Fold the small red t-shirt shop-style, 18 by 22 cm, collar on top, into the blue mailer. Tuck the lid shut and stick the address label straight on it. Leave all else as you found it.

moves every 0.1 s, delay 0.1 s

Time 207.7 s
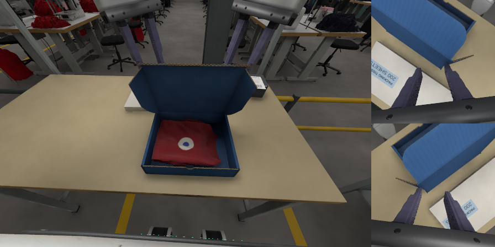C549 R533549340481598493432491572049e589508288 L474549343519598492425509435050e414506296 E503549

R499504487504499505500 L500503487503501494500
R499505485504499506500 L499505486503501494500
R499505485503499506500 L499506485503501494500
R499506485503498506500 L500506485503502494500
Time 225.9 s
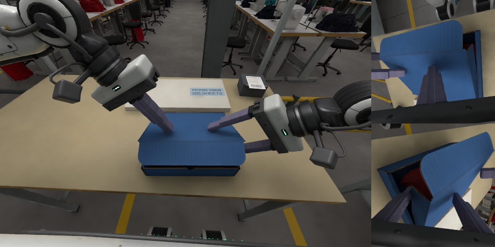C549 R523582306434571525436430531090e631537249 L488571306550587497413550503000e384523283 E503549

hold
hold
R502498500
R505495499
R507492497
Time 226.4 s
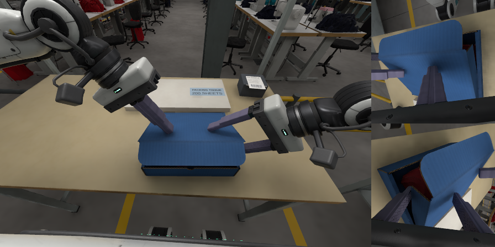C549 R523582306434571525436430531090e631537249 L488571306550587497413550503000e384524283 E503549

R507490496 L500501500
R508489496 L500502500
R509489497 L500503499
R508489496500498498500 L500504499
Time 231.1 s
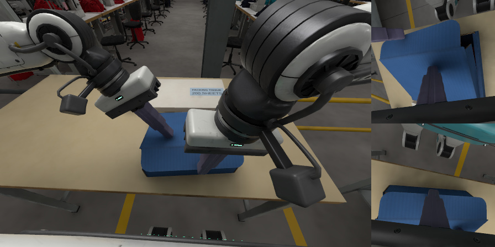C549 R507578281482598505402483495000e593512288 L488575305550587498413550503000e383525282 E503549

R499506504
R500506504
R500505504
R500505505
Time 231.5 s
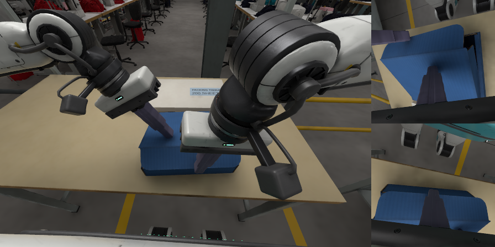C549 R506580283482598504402483495000e592514289 L488575305550587497413550503000e383525282 E503549

R500505505
R500505505
hold
hold
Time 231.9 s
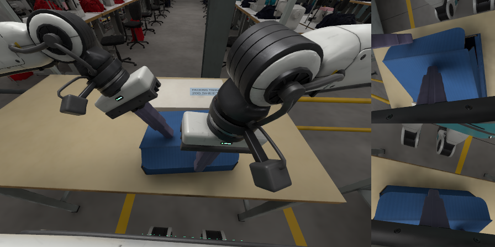C549 R506582285482598504402483495000e593515289 L488575304550587497413550503000e383525282 E503549

hold
hold
L499498506
L497495513
L497495518
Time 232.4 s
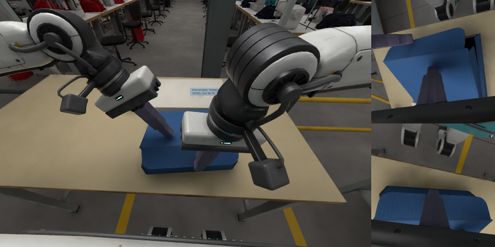C549 R506583285482598504402483495000e593516289 L487574306550587498413550503000e383525283 E503549

L498496520
L500496522
L501497525500500501500
L503499527500499505500
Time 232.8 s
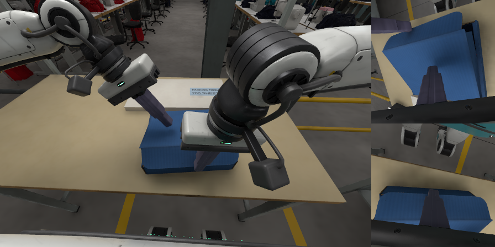C549 R506583285482598504402483495000e593516289 L487572314550587497413550503000e385526285 E503549

L504501528500498508517e525487517
L506502529501498510500
L507503530501498510536
L508506530501498511500
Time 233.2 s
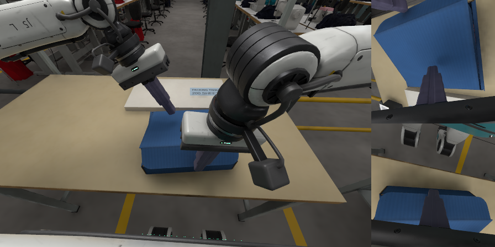C549 R506582285482598505402483495000e593516289 L488572326541591498409541501000e396521292 E503549

L509509530501498511540
L510511529501497511521
L510512527501497511520
L511514526501498511500
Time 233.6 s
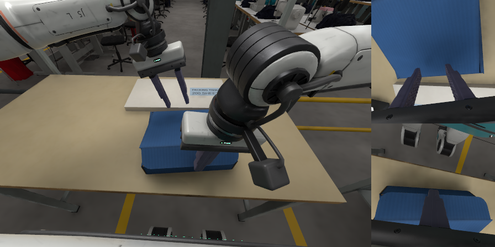C549 R506582285482598505402483495000e593516289 L492576339525597499403525498055e413519300 E503549

L511517524501498510517
L511519521501498510500
L510520518501498510500
L510522514501499508500
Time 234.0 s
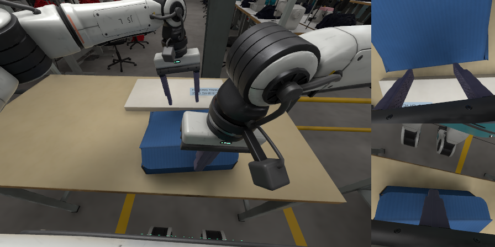C549 R506582285482598504402483495000e593515289 L497583350509600499401509495089e432519304 E503549

L508523510501499505500
L506522506501499503500
L504521503
L503518500
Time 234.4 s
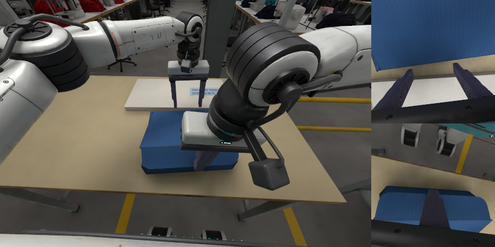C549 R506582285482598504402483495000e593515289 L500593354500600500400500494089e444524305 E503549

L501516499
L500509498
L500503497
hold
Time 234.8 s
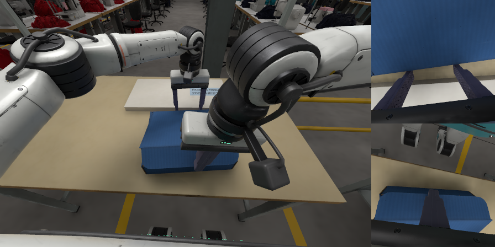C549 R506582285482598504402482495000e593516289 L501599354500600500400500494089e444527305 E503549

hold
R500502502
R499503502
R499504503
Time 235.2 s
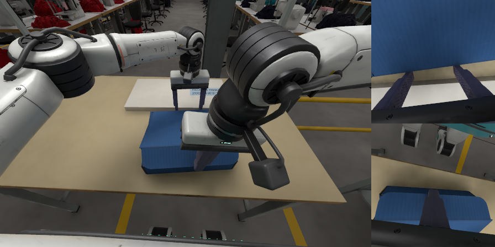C549 R506583285482598504402482495000e593516289 L501599354500600501400500494089e444527305 E503549

R499505504
R500506505e500501500
R500506505
R500505505
